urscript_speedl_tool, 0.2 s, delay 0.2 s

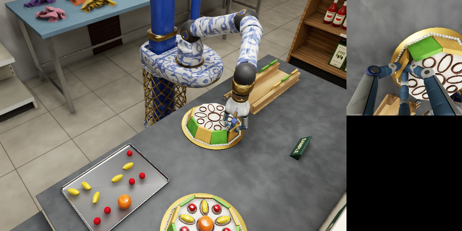R 243 755 733, 1 100 0, -66 0 75, 7, tips 0 -17 146, 7 5 146, -8 5 145. Base. Camera 1675, 1 69 73, 100 -1 0

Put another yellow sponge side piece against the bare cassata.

speedl(in_tool([0.000, 0.000, 0.000, 0.00, 0.00, 0.00]), a=5)
rq_move(215)
set_thumb([0.000, -0.025, 0.000])
set_index([0.043, 0.023, 0.000])
set_middle([-0.032, 0.021, 0.005])
set_base([0.000, 0.000, 0.00])
